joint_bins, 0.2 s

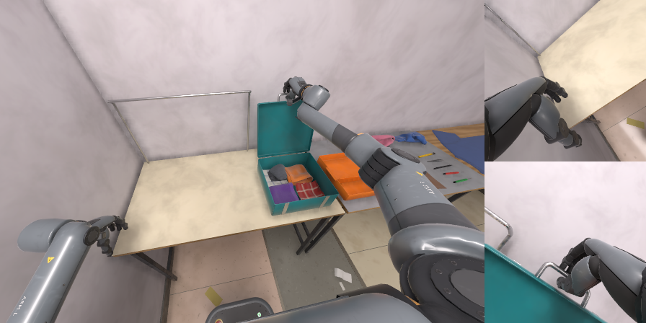R joints 58 50 -50 54 19 -12 56, 871 -367 430, 68 1 -73, 73 1 68, 14, tips 17 33 123, 25 64 124, 6 63 124, -14 61 121. L joints -18 36 4 122 32 -77 11, 417 394 151, -20 0 -98, -98 -1 20, 80, tips 17 2 123, 28 -94 125, 6 -95 124, -17 -94 121. Torso joints 797. Base. Head -10 45. Camera 130 -14 754, 70 -12 -71, -17 -98 0

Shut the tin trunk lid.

127 128 129 129 127 128 128 29 128 128 128 128 127 128 128 127 128 128 124 128 128 128 128 128 128 128 128 211 128 128 128 128 128 128 128 128 128 128 128 128 128 128 128 128 128 128
